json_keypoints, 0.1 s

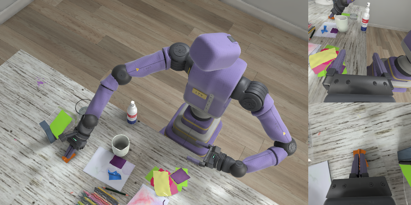R 559 -357 15, 75 -11 -66, -14 -99 0, 2. L 294 75 113, 3 -97 -26, -100 -3 0, 68. Camera 830 104 1214, -49 -22 -85, -53 84 9
{"right": {"points": [469.8, -344.0, 94.0, 560.8, -346.0, 15.0, 557.8, -367.6, 15.1]}, "left": {"points": [290.4, 190.5, 143.9, 250.3, 73.1, 112.8, 338.3, 76.1, 113.0]}}

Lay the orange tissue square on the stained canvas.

{"right": {"points": [469.2, -343.5, 91.0, 559.3, -346.4, 11.3, 556.6, -366.2, 11.4]}, "left": {"points": [290.8, 190.1, 144.1, 250.7, 72.8, 112.9, 338.7, 75.7, 113.0]}}
